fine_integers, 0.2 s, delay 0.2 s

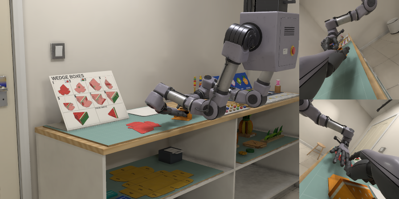R 499 -43 853, 13 55 -83, 20 80 56, 0, tips 33 70 102, 26 110 121, 5 40 65, -11 37 59, -27 36 54. L 467 89 802, -1 -29 -96, -1 96 -29, 31, tips 56 -104 74, 30 -140 101, 5 -159 95, -20 -146 96, -44 -122 85. Base. Camera -736 1781 1297, 62 -77 -17, -78 -63 0
49917,-4336,85332,3481,29232,8989,0,3307,6961,10176,2644,11000,12146,500,4033,6546,-1118,3703,5902,-2680,3598,5448,46681,8927,80212,135,-30992,4584,3061,5581,-10368,7436,2986,-13996,10118,500,-15863,9534,-2028,-14620,9558,-4422,-12176,8485,0,0,0

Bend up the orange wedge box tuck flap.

47437,-10114,85411,5093,29660,6388,0,3307,7843,9438,2634,10996,12149,500,4031,6428,-1096,3707,5894,-2670,3584,5460,46611,8856,80115,139,-31033,4670,2667,5567,-10374,7435,2985,-14284,9730,500,-15363,10134,-2028,-14520,9758,-4445,-12235,8420,-3,4,4
